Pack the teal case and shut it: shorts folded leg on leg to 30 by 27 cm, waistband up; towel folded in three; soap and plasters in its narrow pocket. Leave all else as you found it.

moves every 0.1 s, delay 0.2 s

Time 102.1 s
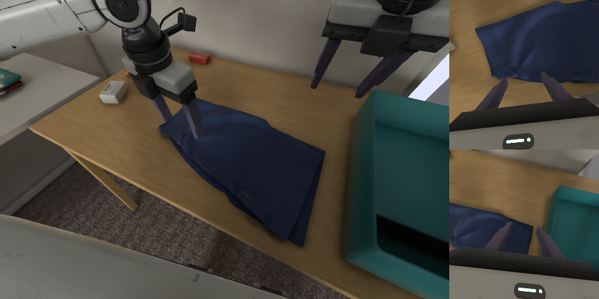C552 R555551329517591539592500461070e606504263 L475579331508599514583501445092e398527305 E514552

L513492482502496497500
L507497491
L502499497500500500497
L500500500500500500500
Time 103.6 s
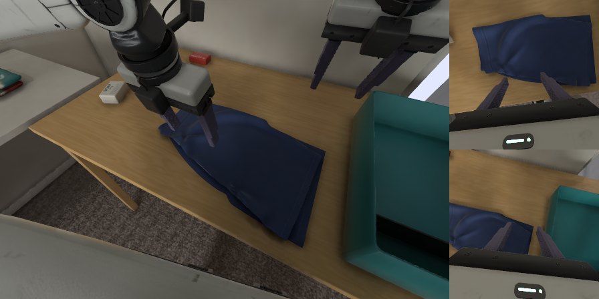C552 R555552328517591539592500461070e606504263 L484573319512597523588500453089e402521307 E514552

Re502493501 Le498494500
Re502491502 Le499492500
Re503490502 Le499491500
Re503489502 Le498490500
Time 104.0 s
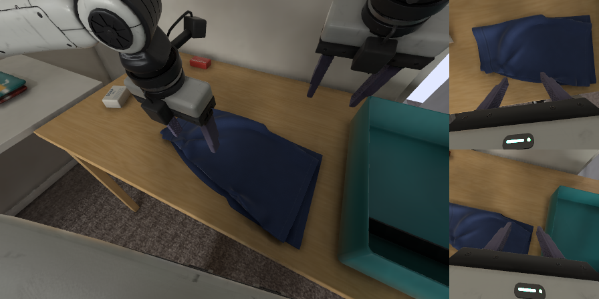C552 R555557328517591539592500461070e607507263 L484579319512597523588500453089e401524307 E514552

Re502489502 Le499490500
Re502489502 Le499490500
Re502489502 Le499490500
Re502489502 Le499489500
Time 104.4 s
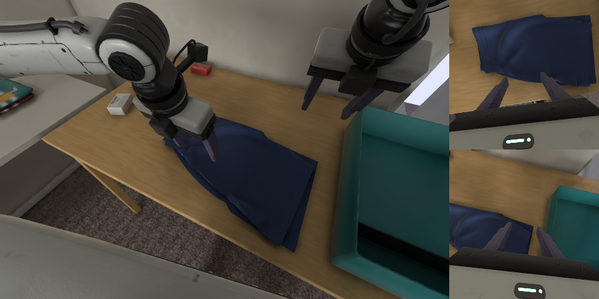C552 R555566329517590539592500461070e608510264 L484587319512597523588500453089e401528308 E514552

Re502489502 Le499489500
Re501488502 Le499489500
Re501489502 Le500489500
Re501489502 Le500489500
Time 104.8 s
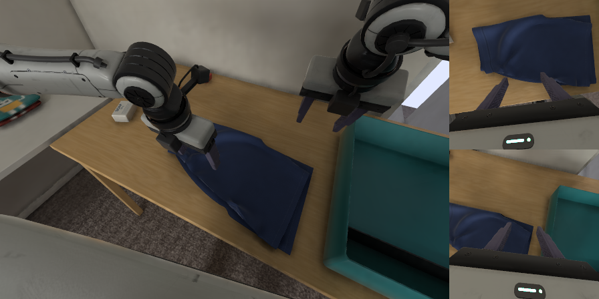C552 R555575328517591539592500461070e609515265 L484597319512597523588500453089e401533308 E514552

Re501489502 Le500490500
Re501491502 Le500491500
Re500492501 Le500492500
Re500493501 L500499500e500493500
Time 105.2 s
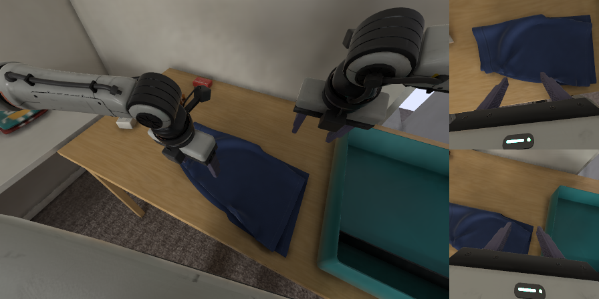C552 R555585329517591539592500461070e609519266 L484606319512597523588500453089e401537308 E514552

Re500494501 Le500494499
R500498500
Re500496501 Le500496500
hold
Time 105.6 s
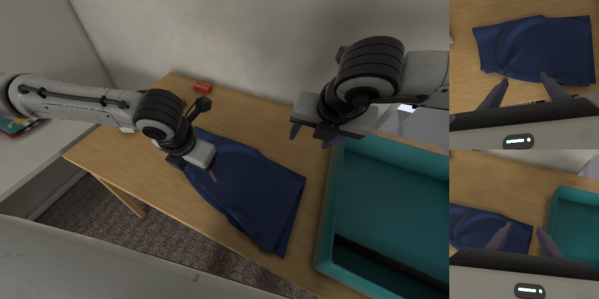C552 R555590329517590539592500461070e609522266 L484612319512597523588500453089e401540308 E514552

hold
hold
hold
R490500510 L501501497501501499500
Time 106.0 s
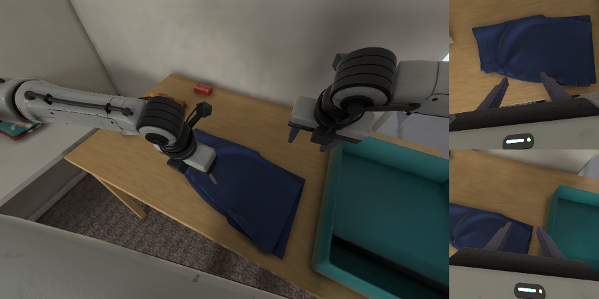C552 R555593328517591539592500461070e609523267 L484614319512597523588500453089e401541308 E514552

R479502521501501500500 L503504493502502498495
R470506528 L504507491503504498500
R467510531501502499500 L505508490505504497492
R467513531 L506510490505504497500
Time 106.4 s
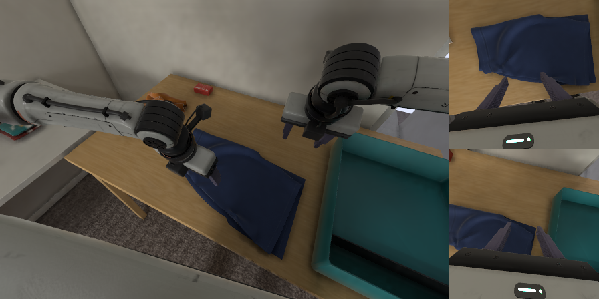C552 R550593333517590539592500460070e604523271 L484615317514596524587500451089e401542307 E514552

R469516530501502500500 L506511491504505497492
R474519527502502500500 L506511492504505496500
R477521524 L504512493505504496496
R481522521502501500500 L504513494505504497500
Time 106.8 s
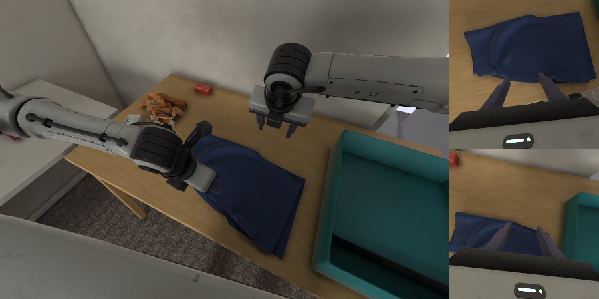C552 R536599347519590539590499457070e587527282 L487619313520594529584500445078e401546307 E514552

R485524518502502500500 L504514495505505497497
R488527515502502500500 L504515496505505497500
R491530513501502500500 L504515498504504497500
R494536512501502500500 L503516499503503497500e498508496
